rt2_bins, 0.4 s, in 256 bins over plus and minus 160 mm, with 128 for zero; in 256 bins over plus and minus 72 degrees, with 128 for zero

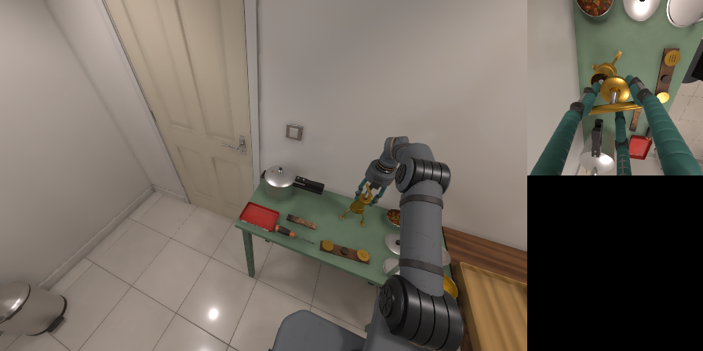R 724 10 204, 6 1 -100, -66 -75 -5, 58. Base. Camera 14 201 921, 64 29 -71, 41 -91 0

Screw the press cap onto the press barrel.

0 150 128 121 128 127 132 161 128 128 128
